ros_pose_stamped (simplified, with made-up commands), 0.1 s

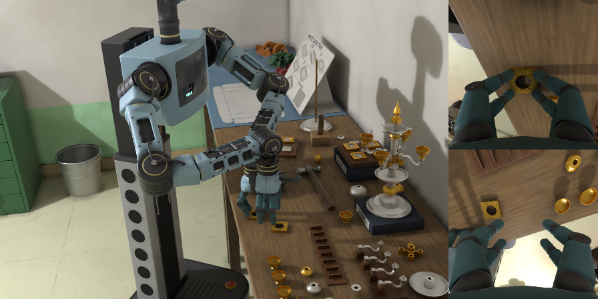R 443 -219 116, 0 0 -100, 18 -98 0, 60, tips 19 -38 131, 19 38 131, -19 38 131, -19 -38 131. L 348 -91 22, 0 0 -100, 96 27 0, 29, tips 19 23 130, 19 -22 130, -19 -23 130, -19 22 130. Base. Camera 898 -1430 967, -39 81 -45, 91 41 -6
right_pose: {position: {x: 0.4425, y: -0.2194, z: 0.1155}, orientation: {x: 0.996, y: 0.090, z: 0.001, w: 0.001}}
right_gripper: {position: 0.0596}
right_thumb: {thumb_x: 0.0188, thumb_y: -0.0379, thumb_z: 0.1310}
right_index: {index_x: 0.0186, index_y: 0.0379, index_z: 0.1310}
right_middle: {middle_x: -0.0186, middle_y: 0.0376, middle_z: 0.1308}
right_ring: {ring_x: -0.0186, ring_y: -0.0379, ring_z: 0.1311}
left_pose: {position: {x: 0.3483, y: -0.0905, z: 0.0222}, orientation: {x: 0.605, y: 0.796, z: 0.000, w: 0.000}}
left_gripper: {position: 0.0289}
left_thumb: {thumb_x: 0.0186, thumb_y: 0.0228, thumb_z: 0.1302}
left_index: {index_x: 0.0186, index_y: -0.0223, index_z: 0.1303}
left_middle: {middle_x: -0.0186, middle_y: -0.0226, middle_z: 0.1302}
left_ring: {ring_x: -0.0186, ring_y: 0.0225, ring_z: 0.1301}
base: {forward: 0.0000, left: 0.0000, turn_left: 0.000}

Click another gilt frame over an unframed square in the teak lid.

right_pose: {position: {x: 0.4428, y: -0.2194, z: 0.1155}, orientation: {x: 0.996, y: 0.090, z: 0.001, w: 0.002}}
right_gripper: {position: 0.0595}
right_thumb: {thumb_x: 0.0188, thumb_y: -0.0380, thumb_z: 0.1310}
right_index: {index_x: 0.0186, index_y: 0.0382, index_z: 0.1310}
right_middle: {middle_x: -0.0186, middle_y: 0.0379, middle_z: 0.1308}
right_ring: {ring_x: -0.0186, ring_y: -0.0384, ring_z: 0.1308}
left_pose: {position: {x: 0.3480, y: -0.0893, z: 0.0331}, orientation: {x: 0.605, y: 0.796, z: 0.000, w: 0.000}}
left_gripper: {position: 0.0141}
left_thumb: {thumb_x: 0.0186, thumb_y: 0.0143, thumb_z: 0.1282}
left_index: {index_x: 0.0186, index_y: -0.0088, index_z: 0.1262}
left_middle: {middle_x: -0.0186, middle_y: -0.0092, middle_z: 0.1262}
left_ring: {ring_x: -0.0186, ring_y: 0.0089, ring_z: 0.1261}
base: {forward: 0.0000, left: 0.0002, turn_left: 0.000}
